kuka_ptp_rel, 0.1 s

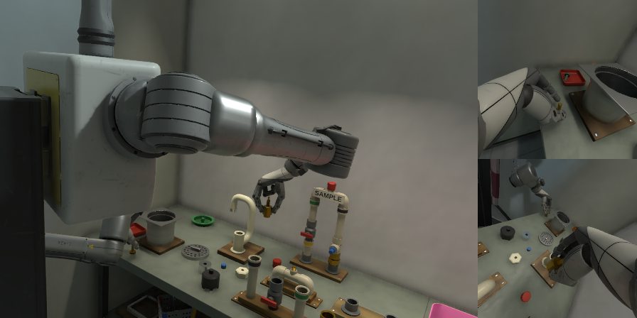R joints 76 22 -71 67 114 -71 -71, 637 59 208, 0 -1 -100, -54 84 0, 23, tips 15 30 134, 27 68 135, 6 70 135, -11 46 60. L joints -34 15 -30 115 -56 -80 152, 303 351 37, 64 16 -75, 23 -97 0, 11, tips 15 -31 134, 17 -71 136, 7 -47 80, -11 -44 71. Torso joints 859. Base. Camera -203 -706 633, 65 72 -23, 75 -65 9

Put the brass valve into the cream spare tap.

R: PTP_REL {A1 0.00, A2 -0.03, A3 0.01, A4 -0.07, A5 0.01, A6 -0.02, A7 -0.03}
R: GRIP(7.7)
L: GRIP(11.3)
L: SET_thumb({thumb_x -0.1, thumb_y -1.1, thumb_z -0.2})
